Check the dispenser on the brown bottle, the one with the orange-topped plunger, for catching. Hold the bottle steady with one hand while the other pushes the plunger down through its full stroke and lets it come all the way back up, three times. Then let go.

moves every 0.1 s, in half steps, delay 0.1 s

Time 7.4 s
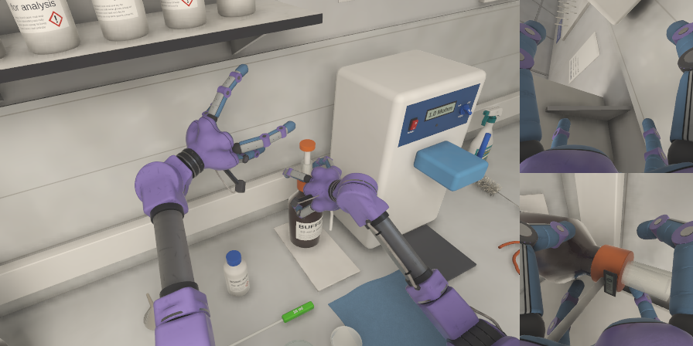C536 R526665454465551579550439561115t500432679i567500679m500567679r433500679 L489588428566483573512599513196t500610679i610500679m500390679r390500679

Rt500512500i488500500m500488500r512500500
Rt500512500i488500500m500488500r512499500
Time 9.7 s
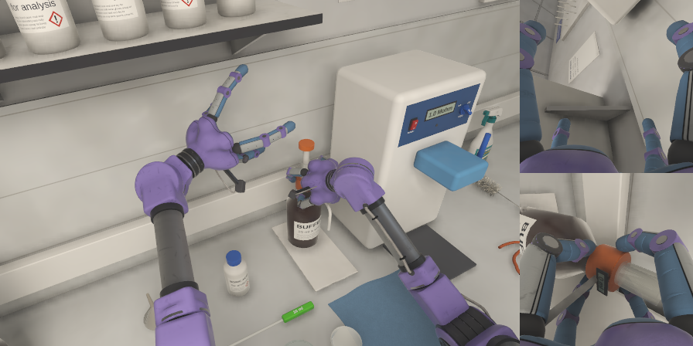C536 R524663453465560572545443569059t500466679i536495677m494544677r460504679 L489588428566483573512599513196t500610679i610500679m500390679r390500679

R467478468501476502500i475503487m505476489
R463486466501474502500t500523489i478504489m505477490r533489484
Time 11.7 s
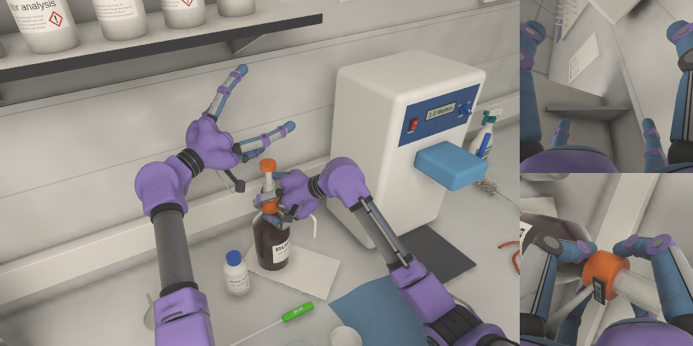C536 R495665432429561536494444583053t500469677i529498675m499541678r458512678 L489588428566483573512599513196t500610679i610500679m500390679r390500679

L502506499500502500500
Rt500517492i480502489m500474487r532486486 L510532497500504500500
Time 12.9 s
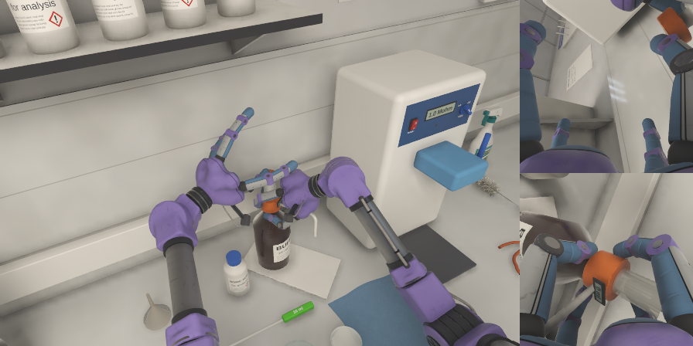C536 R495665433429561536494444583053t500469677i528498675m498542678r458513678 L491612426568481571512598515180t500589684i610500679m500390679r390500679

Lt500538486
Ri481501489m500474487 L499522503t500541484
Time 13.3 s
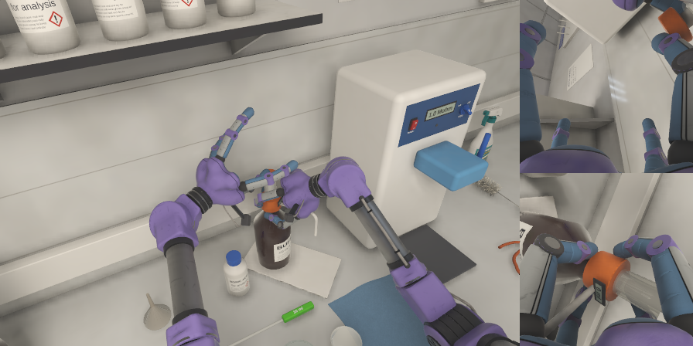C536 R495665433430561536494444582053t500470677i528499675m498542678r458513678 L491612426568480571513598515184t500593683i610500679m500390679r390500679

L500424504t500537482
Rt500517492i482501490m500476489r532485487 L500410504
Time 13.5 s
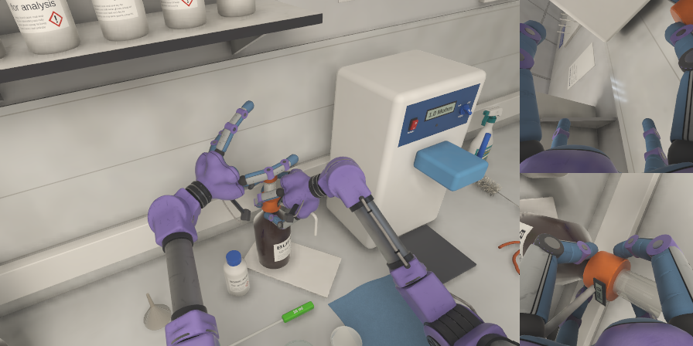C536 R495665433429561536494443582053t500470677i528499675m499542678r458514678 L491606426568481571513598514196t500614677i610500679m500390679r390500679

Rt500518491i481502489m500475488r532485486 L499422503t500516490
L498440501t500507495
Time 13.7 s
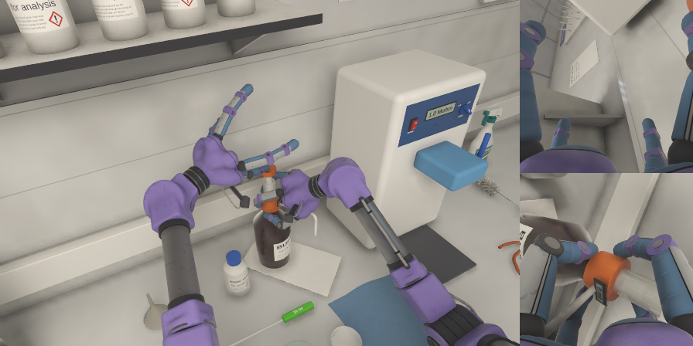C536 R495665433429561537494443582052t500470677i529499675m500542678r459515677 L492596427568481571513598514196t500627671i610500679m500390679r390500679

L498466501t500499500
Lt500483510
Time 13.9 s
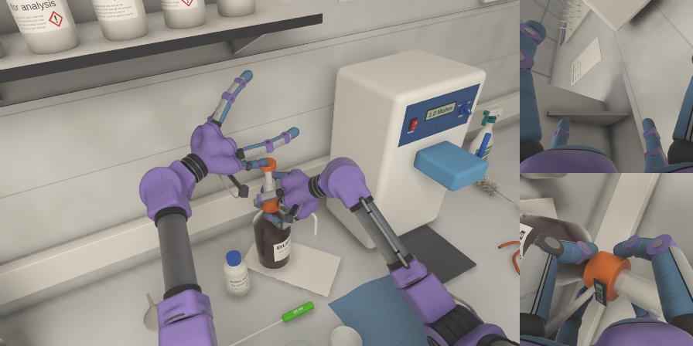C536 R495665433429561536494443582052t500470677i528499675m499542678r459514677 L492590427568482571512598513196t500635666i610500679m500390679r390500679

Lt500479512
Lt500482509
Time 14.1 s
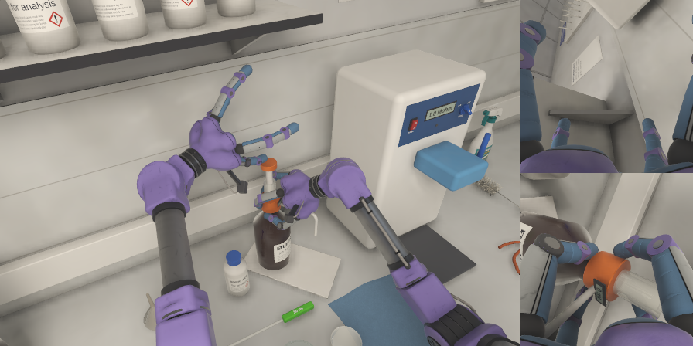C536 R495665432429561536494444583052t500470676i528499675m499542678r458514678 L492588427568483571512599512196t500629669i610500679m500390679r390500679

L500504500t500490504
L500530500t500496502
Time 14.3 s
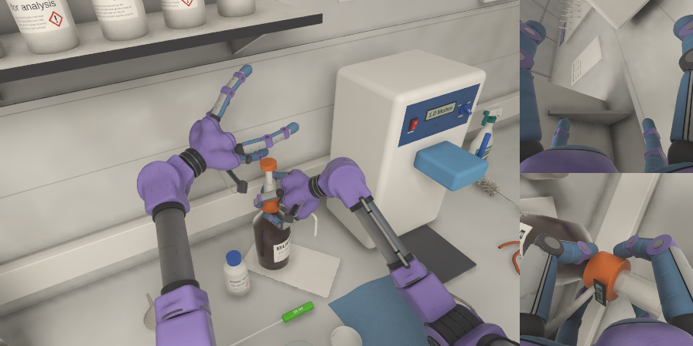C536 R495665432429561536494444583052t500470677i528499675m499542678r458514678 L491588427568483571512599512196t500614677i610500679m500390679r390500679

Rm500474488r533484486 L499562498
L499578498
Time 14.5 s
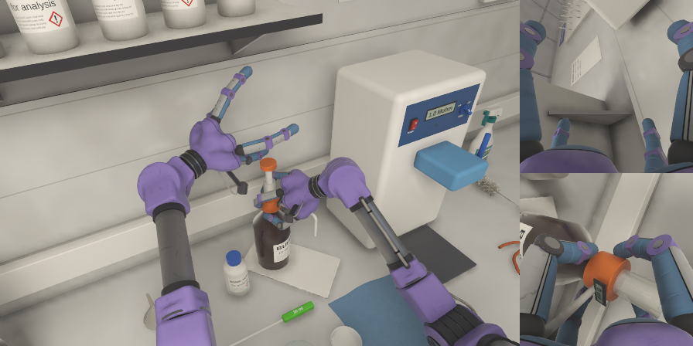C536 R495665432429561536494444583052t500470677i528499675m499542678r458514678 L491591427568483571512599512196t500610678i610500679m500390679r390500679

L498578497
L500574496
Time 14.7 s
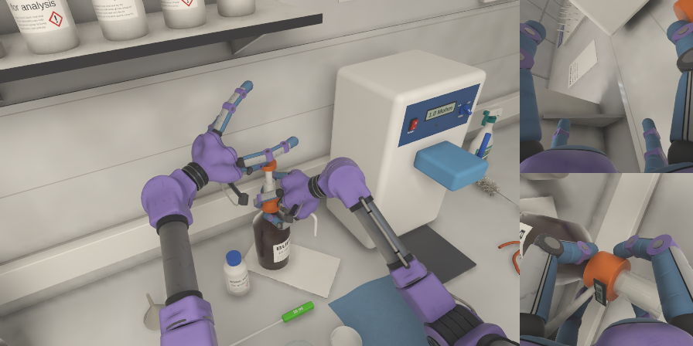C536 R495665432429561536494444583052t500470677i528499675m499542678r458514678 L491599427568483571512599512196t500608680i610500679m500390679r390500679

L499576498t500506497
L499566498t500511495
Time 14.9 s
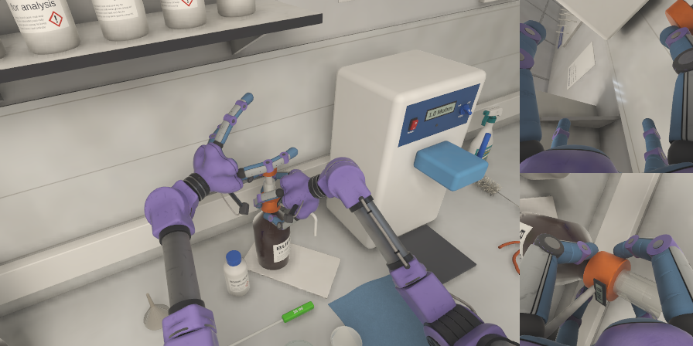C536 R495665432429561536494444583052t500470676i528499675m499542678r458514678 L491606427568482571512598513191t500601682i610500679m500390679r390500679

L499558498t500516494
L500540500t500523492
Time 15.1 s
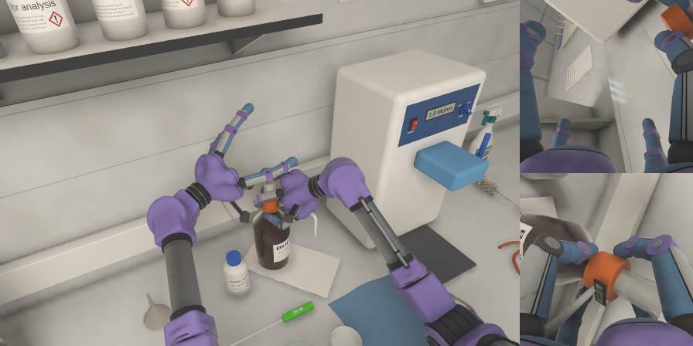C536 R495665433429561536494444582052t500471676i528499675m499543678r458514678 L491611426568482571512598514184t500594683i610500679m500390679r390500679

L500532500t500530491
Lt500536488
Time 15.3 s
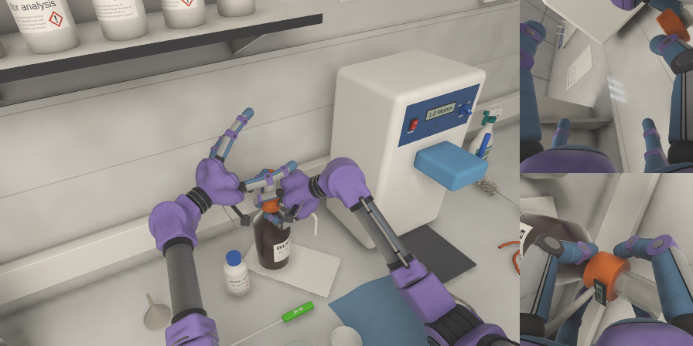C536 R495665433429561536494444582052t500471676i528499675m499543678r458514678 L491613426568481571512598515179t500588684i610500679m500390679r390500679

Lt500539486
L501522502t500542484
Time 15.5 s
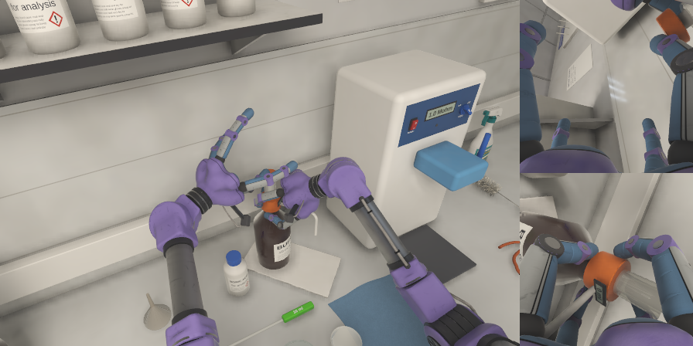C536 R495665433429561536494444582052t500471676i528499675m499543678r458515678 L491612426568480571513598515180t500590684i610500679m500390679r390500679

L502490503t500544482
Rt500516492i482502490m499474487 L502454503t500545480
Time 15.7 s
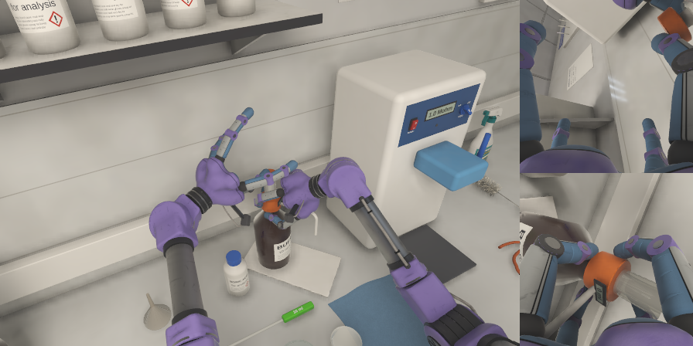C536 R495665433429561536494443582052t500471676i528499675m499543678r458515678 L491612426568480571513598515183t500593683i610500679m500390679r390500679

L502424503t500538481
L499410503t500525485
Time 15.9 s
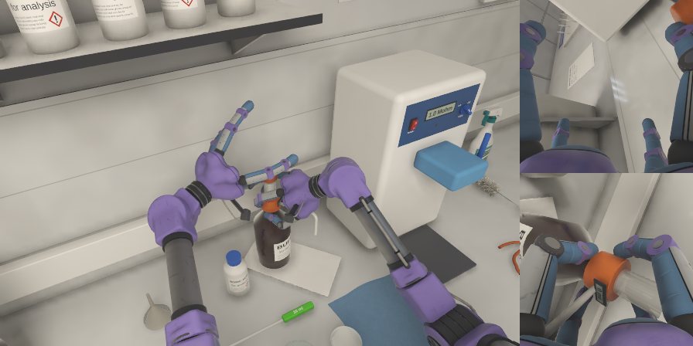C536 R495665433429561536494443582052t500471676i528499675m499543678r458515678 L491606426568481571513598514196t500614677i610500679m500390679r390500679

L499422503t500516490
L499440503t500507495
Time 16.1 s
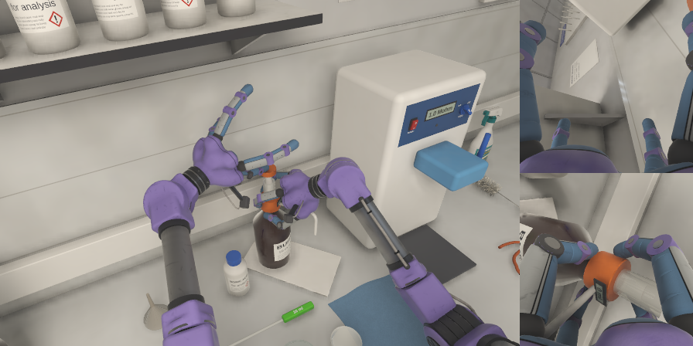C536 R495665432429561537494443582052t500471677i528499675m499543678r458515678 L492596427568481571513598514196t500627670i610500679m500390679r390500679

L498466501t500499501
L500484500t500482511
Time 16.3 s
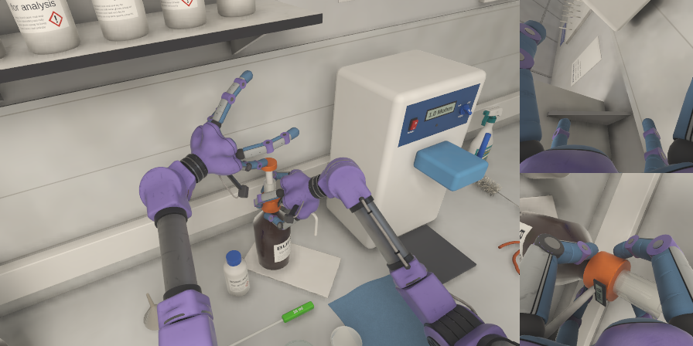C536 R495665432429561536493444582052t500471676i528499675m499543678r458514678 L492590427568482571512598513196t500635665i610500679m500390679r390500679

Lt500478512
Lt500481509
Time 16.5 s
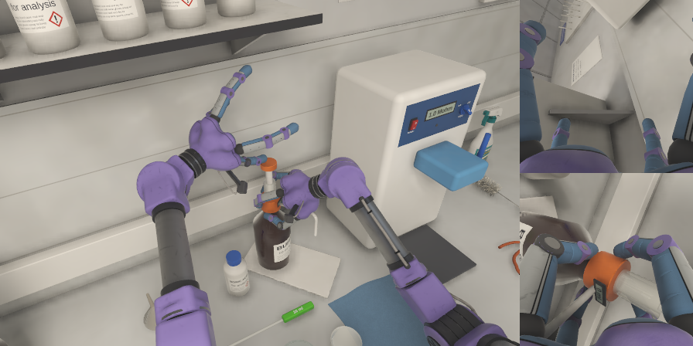C536 R495665432429561536493444582052t500471677i528499675m499543678r458514678 L491588427568483571512599512196t500629669i610500679m500390679r390500679

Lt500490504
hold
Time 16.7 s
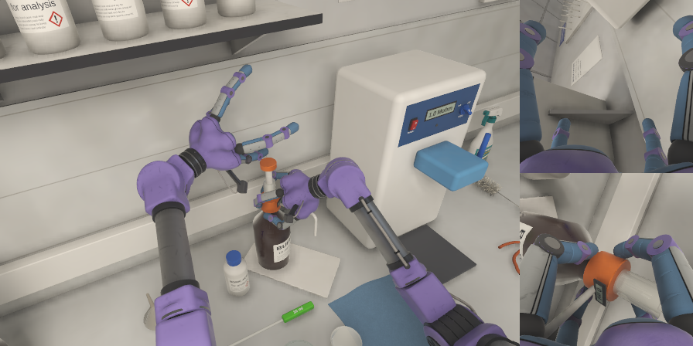C536 R495665432429561536494444582052t500471677i528499675m499543678r458514678 L491588427568483571512599512196t500614677i610500679m500390679r390500679

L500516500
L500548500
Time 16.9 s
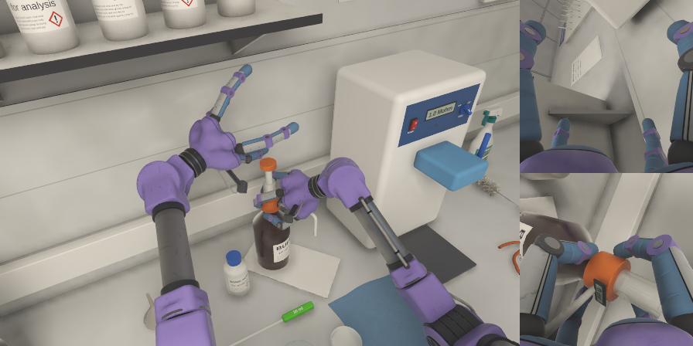C536 R495665432429561536494444582052t500471677i528499675m499543678r458514678 L491588427568483571512599512196t500610679i610500679m500390679r390500679

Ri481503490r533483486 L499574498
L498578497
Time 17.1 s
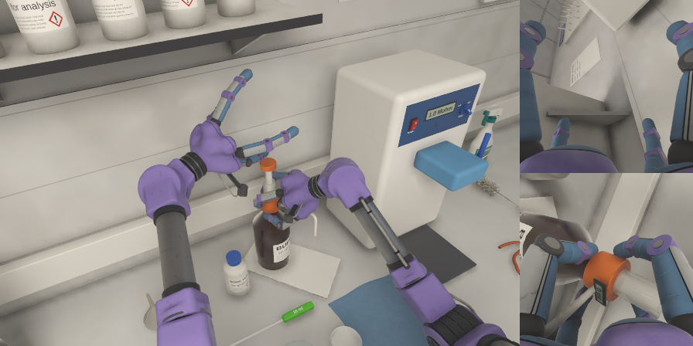C536 R495665432429561536494444582052t500471677i528499675m499543678r458514678 L491593427568483571512599512196t500610679i610500679m500390679r390500679

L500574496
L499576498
